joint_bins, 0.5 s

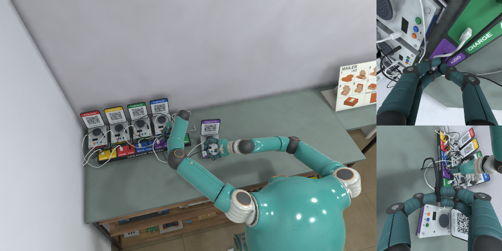R joints 85 9 -55 102 -150 68 -100, 445 269 187, 45 71 -54, 76 1 65, 5, tips 0 -13 129, 12 9 130, -12 9 130. L joints 97 65 -85 67 -108 81 -119, 631 462 88, 13 45 -88, -80 -47 -36, 0, tips 0 9 145, 12 -5 147, -12 2 145. Torso joints 436. Base. Camera -256 503 1388, 58 -12 -80, -21 -98 -1

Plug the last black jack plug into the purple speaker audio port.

128 128 128 128 128 128 128 0 128 128 128 128 128 128 128 128 128 127 127 128 127 128 126 128 0 128 123 125 128 131 126 128 131 126 128 128 128 128
